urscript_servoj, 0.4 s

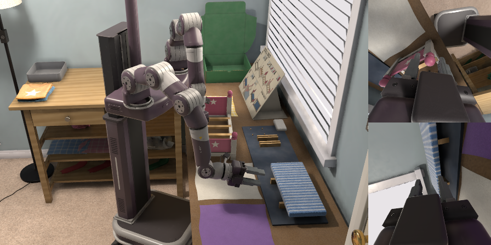R joints 20 68 32 68 -50 -68 100, 617 -219 859, 86 45 -25, -23 -11 -97, 43. L joints -50 36 17 113 -1 14 -57, 282 -69 894, 0 1 -100, -95 30 0, 48. Torso joints 755. Base. Camera 927 -1517 1876, -38 78 -50, 90 43 -2
servoj([0.3410, 1.1869, 0.5633, 1.1871, -0.8721, -1.1819, 1.7386]) # right
rq_move(139) # right
servoj([-0.8646, 0.6295, 0.3031, 1.9716, -0.0199, 0.2426, -0.9918]) # left
rq_move(124) # left
set_torso([0.755])
set_base([0.000, 0.000, 0.0000])

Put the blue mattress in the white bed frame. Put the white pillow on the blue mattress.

servoj([0.3376, 1.1944, 0.5598, 1.1798, -0.8696, -1.1793, 1.7405]) # right
servoj([-0.8598, 0.5694, 0.2850, 2.0019, -0.0169, 0.2905, -0.9998]) # left
set_base([0.000, 0.000, -0.0004])
